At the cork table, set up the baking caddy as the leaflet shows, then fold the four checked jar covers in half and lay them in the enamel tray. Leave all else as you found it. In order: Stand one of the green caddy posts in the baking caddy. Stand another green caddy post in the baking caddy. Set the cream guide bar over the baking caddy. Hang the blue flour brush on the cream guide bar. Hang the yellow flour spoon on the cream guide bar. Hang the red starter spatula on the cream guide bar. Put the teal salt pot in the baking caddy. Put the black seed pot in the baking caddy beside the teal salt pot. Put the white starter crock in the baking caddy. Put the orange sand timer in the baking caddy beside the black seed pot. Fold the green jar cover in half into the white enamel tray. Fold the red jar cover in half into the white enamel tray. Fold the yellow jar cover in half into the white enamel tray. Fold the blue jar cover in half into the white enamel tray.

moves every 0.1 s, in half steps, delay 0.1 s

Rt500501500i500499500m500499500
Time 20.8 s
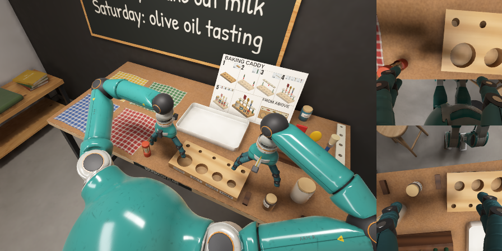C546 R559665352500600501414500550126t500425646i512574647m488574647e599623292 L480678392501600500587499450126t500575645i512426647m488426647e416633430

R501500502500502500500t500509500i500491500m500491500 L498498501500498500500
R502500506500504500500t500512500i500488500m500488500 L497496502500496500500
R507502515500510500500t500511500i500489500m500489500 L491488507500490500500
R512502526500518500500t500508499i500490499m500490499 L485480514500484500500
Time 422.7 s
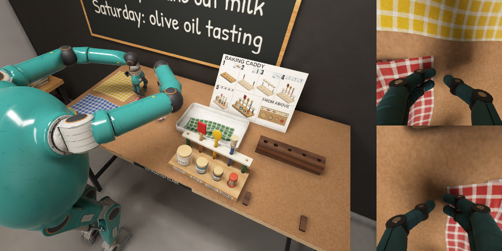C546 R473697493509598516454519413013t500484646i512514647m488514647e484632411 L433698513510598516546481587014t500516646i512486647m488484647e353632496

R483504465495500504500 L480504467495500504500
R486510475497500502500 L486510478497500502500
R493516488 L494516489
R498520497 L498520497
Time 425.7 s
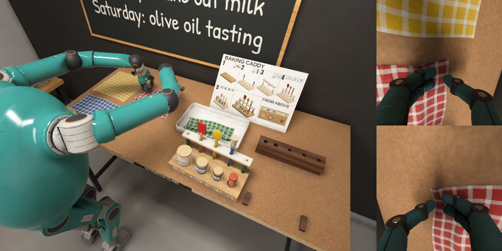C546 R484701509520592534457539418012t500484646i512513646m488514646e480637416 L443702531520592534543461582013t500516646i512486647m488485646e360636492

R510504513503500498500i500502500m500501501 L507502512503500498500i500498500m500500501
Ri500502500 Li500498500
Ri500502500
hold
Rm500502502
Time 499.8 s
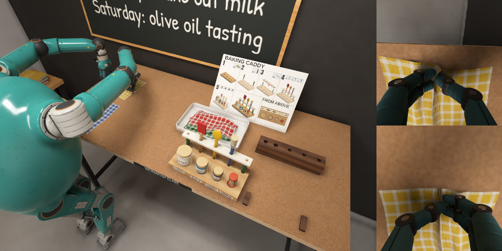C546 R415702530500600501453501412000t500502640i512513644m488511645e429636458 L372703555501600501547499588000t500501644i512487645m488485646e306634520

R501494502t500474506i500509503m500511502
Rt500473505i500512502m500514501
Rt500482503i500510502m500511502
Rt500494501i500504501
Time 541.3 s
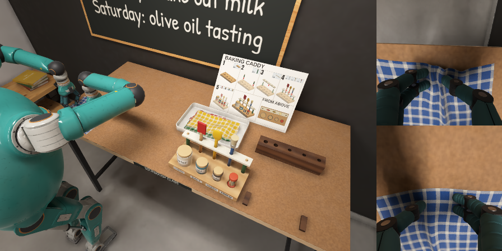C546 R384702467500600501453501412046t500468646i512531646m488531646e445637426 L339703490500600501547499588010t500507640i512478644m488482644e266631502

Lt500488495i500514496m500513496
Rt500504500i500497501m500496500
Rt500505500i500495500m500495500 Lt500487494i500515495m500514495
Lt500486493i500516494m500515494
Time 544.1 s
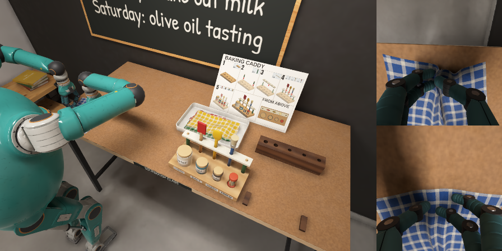C546 R383703466500600500453500412006t500486641i512523644m488494642e445637426 L339703490501600501547499588000t500501640i512485645m488486645e266631502

Rt500516493i500485496m500486493
hold
Ri500495500
Rt500514494i500494499m500486492
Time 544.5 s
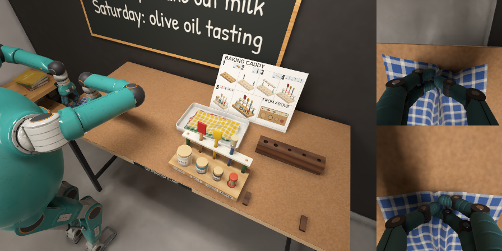C546 R384703467500600501453501412000t500492640i512506640m488493642e445637426 L339703490501600501547499588000t500501640i512485645m488486645e266631502

Rt500515493i500494498
Ri500494498
Rt500515492i500495498
hold
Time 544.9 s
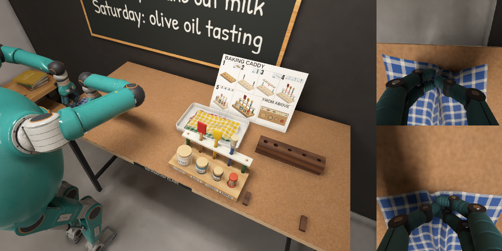C546 R384703467500600501453501412000t500495640i512502640m488494643e445637426 L339703490501600501547499588000t500501640i512485645m488486645e266631502

hold
Ri500496499
Rt500494506i500508507m500506504
Ri500507507
Rt500496504i500505505
Rt500500502i500500502
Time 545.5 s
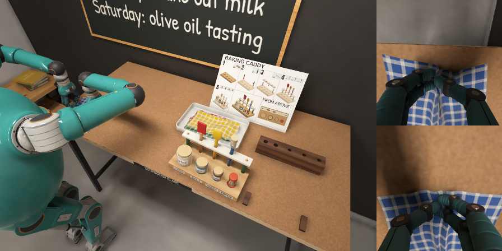C546 R384703467500600501453501412000t500493644i512505645m488497645e445637425 L339703490501600501547499588000t500501640i512485645m488486645e266631502

R501502502500500500500t500501502i500499502 L501500502
Ri500498502
Rt500503501i500497501 Lt500483490
R500504500t500504500i500496500
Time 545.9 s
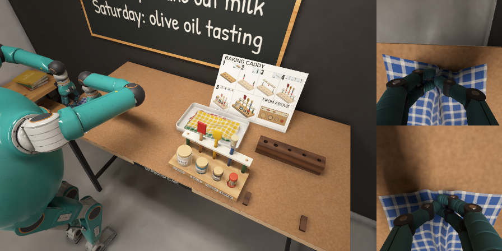C546 R384702467500600501453501412000t500495645i512504647m488499647e445637426 L339703490501600501547499588000t500501640i512485645m488486646e266631502

Rt500505498i500496498m500496498 Lm500520491
Rt500515491i500487493m500488493
R501504502t500524484i500479488m500480487
R501500502t500525482i500477487m500479486 L498500501
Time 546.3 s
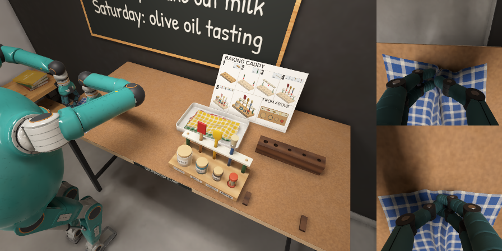C546 R384702467500600501453501412000t500499644i512502646m488498646e445637426 L339703490501600501547499588000t500501641i512485645m488486646e266631502

R501496502t500524484 L498496501
R498492501t500521485i500482489m500482489 L501494502i500520491
R498490501t500506494i500496496m500497496 L501492502
R500488500497500500500t500482501i500519501m500515500 L501490502
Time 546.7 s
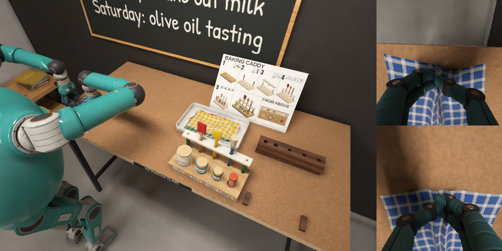C546 R384701467500600501453501412000t500499643i512501645m488498645e445636426 L339702491501600501547499588000t500501641i512485646m488486646e266630502

R500490500t500472503i500526502m500529502 L501490502
R498492501t500473504i500524502 L501490502
R498492501t500479502i500520501m500524502 L501490502
R498492501t500490500i500511500 L500490500
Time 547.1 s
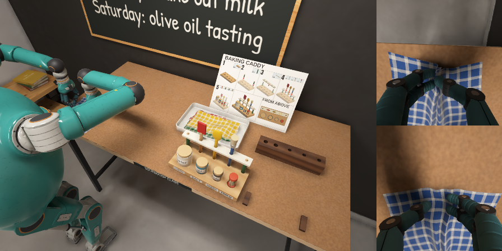C546 R383699467500600500453500412037t500472646i512526647m488525647e445635426 L339700491501600501547499588000t500501641i512485646m488486646e266629502

R500492500t500495500 L500492500
R500494500 L501494502
R500496500 L501496502
hold
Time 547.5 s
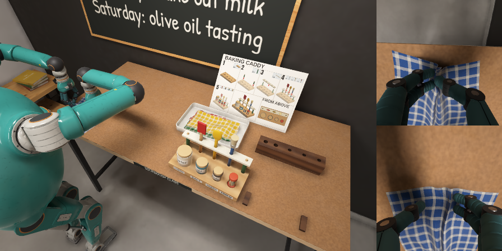C546 R383697467500600500453500412048t500467645i512532647m488532647e445634426 L339698491501600501547499588000t500501641i512485646m488486646e266628502

L500500500
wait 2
Rt500501500i500499500m500499500 L500500500
R500502500t500505499i500496499m500496499
R497506500t500502500i500498500m500498500
R496510498501498502500t500505499i500496499m500496499
R496512498t500499500i500500501m500500501
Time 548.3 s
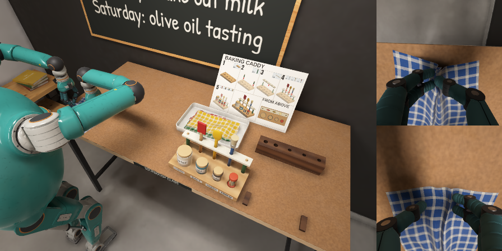C546 R383698467500600500453500412043t500470645i512530646m488530646e445635426 L339698491501600501547499588000t500501641i512485646m488486646e266628502

R497512500
R497512500i500501500m500501500
R497510500
R499510498
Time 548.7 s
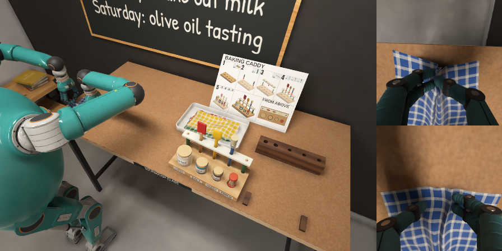C546 R382701467500600500454500411043t500470645i512530647m488530647e445636426 L339698491501600501547499588000t500501641i512485646m488486646e265628502

R500510500
R500508500
R500508500
hold
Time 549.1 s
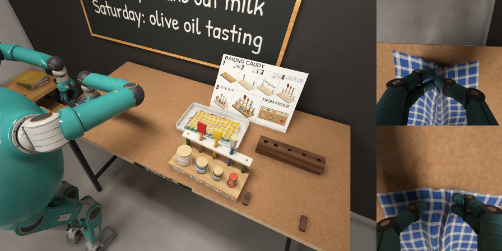C546 R382702467500600501454500411043t500469645i512530646m488530646e445637426 L339698491501600501547499588000t500501641i512485646m488486646e265628502

Ri500500501
Rt500500501
hold
R500506500
hold
Rt500499500
hold
Rt500504500i500496500m500496500
Rt500505500i500495500
Rm500496500
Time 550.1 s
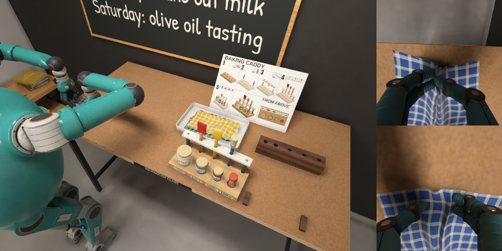C546 R382702467500600501454500411042t500470646i512530646m488528646e445637426 L339698491501600501547499588000t500501641i512485646m488486646e266628502

Rt500501500i500499500m500496500
Rm500496501
Rm500496501
Rm500495500
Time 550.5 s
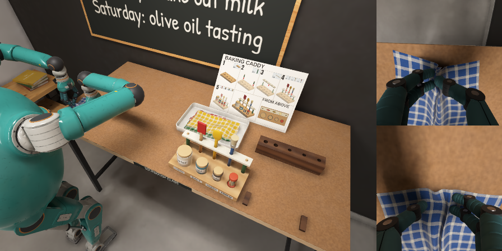C546 R382702467500600501454500411039t500470646i512530646m488523647e445637426 L339698491501600501547499588000t500501641i512485646m488486646e266628502

Rm500494500
hold
Rt500502499m500498499
Rt500513496i500491498m500490497
Rt500524491i500483495m500482493
Rt500529488i500477493m500477491
Rt500522491i500479494m500481493
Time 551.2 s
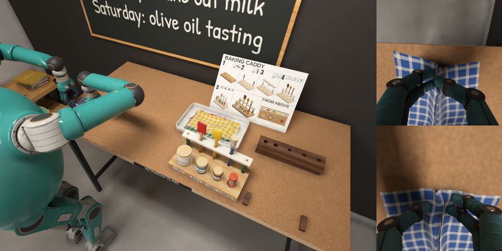C546 R382703467500600500454500411012t500486640i512520644m488511643e445638426 L339698491501600501547499588000t500501641i512485646m488486646e265628502

Rt500513495i500486496m500487496
Rt500512496i500489497m500486496
Rt500513495i500489497m500485495
Rt500514494i500488496m500483494
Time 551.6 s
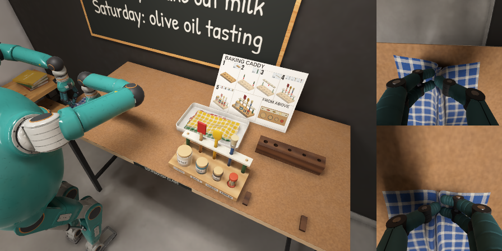C546 R382703467500600501454500411000t500494639i512510642m488507643e445638426 L339698491501600501547499588000t500501641i512485646m488486646e265628502

Rt500515493m500482493
Rt500516492i500487494m500481492
Ri500486494
Rt500517491
R502504499m500480491
R502502499 L500498500
R503498500i500486493 L500496500
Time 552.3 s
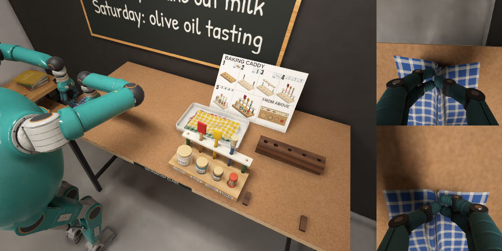C546 R382702467499600501454500411000t500494640i512508644m488507645e445637426 L339698491501600501547499588000t500501641i512485646m488486646e266628502

R503494500t500517491m500480490 L500494500
R501490502i500485493m500480490 L500494500
R500486500t500518490 L500494500
R500484500 L500492500
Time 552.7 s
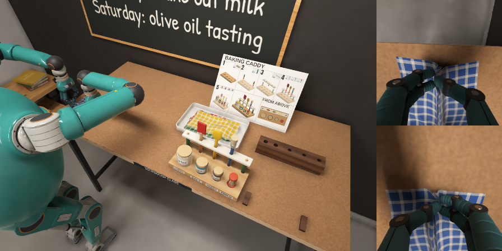C546 R382700467500600501454500411000t500495641i512508644m488506645e445636426 L340696491501600501547499588000t500501641i512485646m488486646e266628502

R500484500m500479489 L500492500
R500484500 L500492500
R500486500 L500490500
R500486500 L500486500
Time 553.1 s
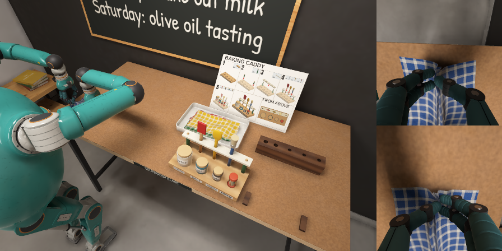C546 R382697467500600501454500411000t500495641i512508644m488506646e445634426 L340695491501600501547499588000t500501641i512485646m488486646e265627502

R500484500 L500484500
R498480501502500499500 L500480500
R498478501 L500480500
R500476500 L500478500
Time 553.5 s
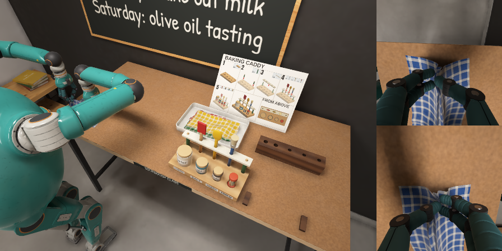C546 R382692467500600501454501411000t500495641i512508644m488506646e445632427 L340690491501600501547499588000t500501641i512485646m488486646e265625502

R500476500 L500478500
R500474500 L501478502
R500474500 L502478499
R500474503 L502478499
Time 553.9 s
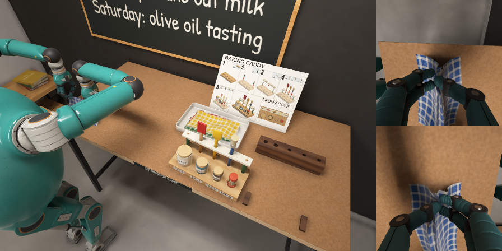C546 R382687467500600501454501411000t500495641i512508644m488506646e445629427 L340685491501600501547499588000t500501641i512485646m488486646e265622501

R501476502502500499500 L500478500502500499500
R500474500 L501476502
R498474501 L501474502
R500472503 L502472503
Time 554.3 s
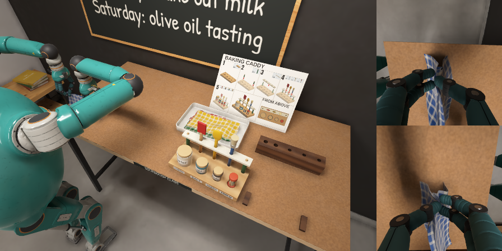C546 R382682467501600502454502411000t500495641i512508644m488506646e445627427 L340681491501600502547498588000t500501641i512485646m488486646e265621501

R501468502e500474500 L501470502
R502466503502500499500 L500470503503500500500e503480498
R502466503 L500472503e500480497
R502466503502500499500 L502470503502500499500
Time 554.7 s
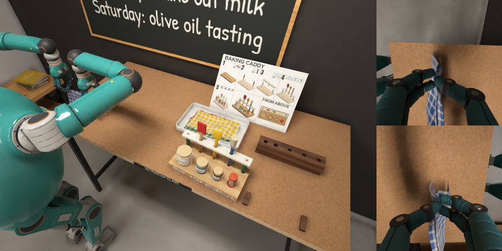C546 R382674468501600503454503411000t500495641i512508644m488506646e444620427 L340673492501600503547497588000t500501641i512485646m488486646e265616501

R501468502 L502472503
R501466502502500499500 L502470503502500499500
R502466503 L501472502
R501470502 L501474502
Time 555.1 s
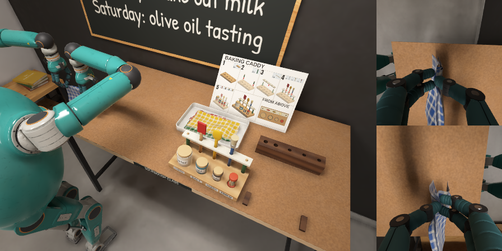C546 R382666468502600504454505411000t500495641i512508644m488506646e444616427 L340667492502600504547496588000t500501641i512485646m488486646e265614500

R501474502502500499500 L501476502
R500480503 L501484502
R498490501 L500492500
R500498500
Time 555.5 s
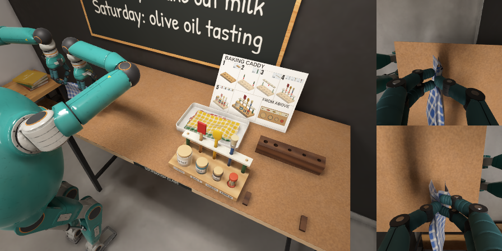C546 R382662468503600505454505411000t500495641i512508644m488506646e444614427 L341663492502600504547496588000t500501641i512485646m488486646e265612500

hold
hold
L500500500502500499500
hold
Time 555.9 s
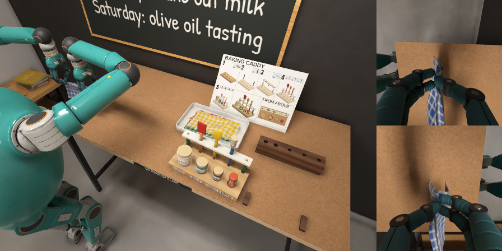C546 R382662468503600505454505411000t500495641i512508644m488506646e444614427 L341663492503600504547495588000t500501641i512485646m488486646e265612500

hold
hold
hold
hold
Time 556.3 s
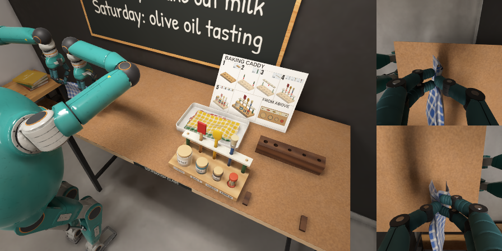C546 R382662468503600505454505411000t500495641i512508644m488506646e444614427 L341663492503600504547495588000t500501641i512485646m488486646e265612500

hold
R504500502 L504500502
R511498504 L511498504
R527498509 L526498508
R541498514 L540498512
R551498516 L551496516
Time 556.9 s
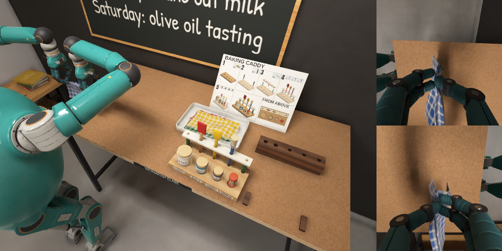C546 R386662470502600505454505411000t500495641i512508644m488506646e446614424 L344663494503600504547495588000t500501641i512485646m488486646e270613502

R555496518 L555496518
R556494520 L555496518500500500500
R556496520 L555496518
R555496518 L555496518500500500500
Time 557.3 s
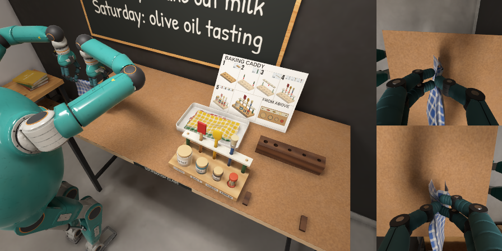C546 R398661474502600505454505411000t500495641i512508644m488506646e451615420 L356662498502600504547496588000t500501641i512485646m488486646e282614504

R557496519498500501500 L556496517
R556496520 L556494517500500500500
R556496520 L555496518
R556496520 L553496517
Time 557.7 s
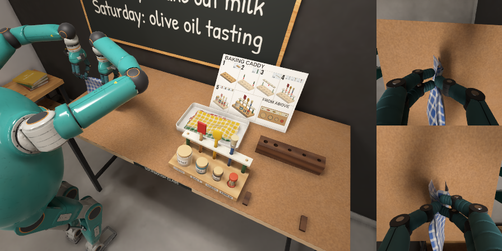C546 R410660478501600504454504411000t500495641i512508644m488506646e454615417 L368661501502600503547496588000t500501641i512485646m488486646e295614504

R555498518 L553496517500500500500
R556496517499502498500 L555496518
R556496517 L555496518
R552496518 L551494516
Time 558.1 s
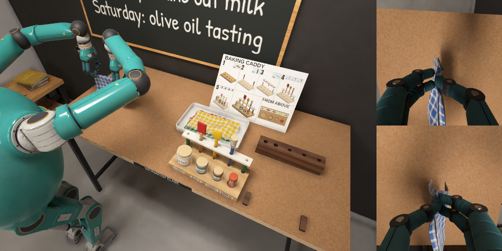C546 R423659482501600503454503412000t500495641i512508644m488506646e455616415 L380660505501600503546497588000t500501641i512485646m488486646e307614502

R545498516e502492496 L544496514
R531498511 L530498510
R515498506 L516498505
R504500502
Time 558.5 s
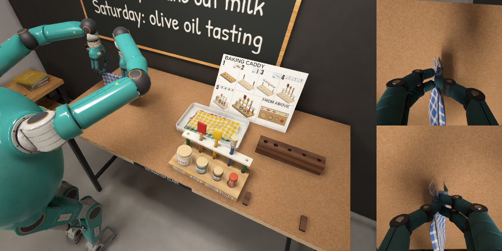C546 R431658485501600503453503412000t500495641i512508644m488506646e455615415 L388660508501600503547497588000t500501641i512485646m488486646e314614500

R500500500
hold
hold
hold
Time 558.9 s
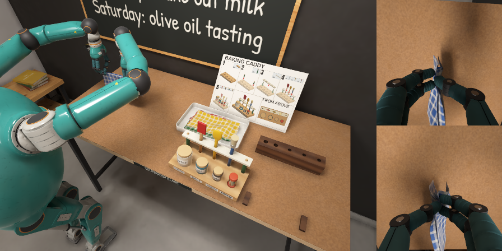C546 R431658485502600503453504412000t500495641i512508644m488506646e455615415 L389659508502600503547497588000t500501641i512485646m488486646e314614500

hold
R500498500
hold
hold
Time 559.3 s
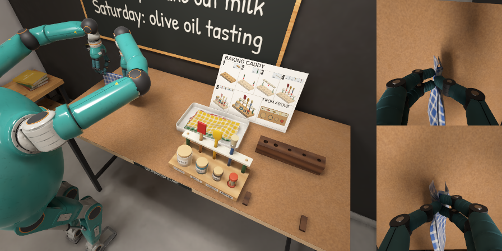C546 R431658485502600503453504412000t500495641i512508644m488506646e455615414 L389659508502600503547497588000t500501641i512485646m488486646e314614500

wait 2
B500498500
B501495500
B501492500
B502489500
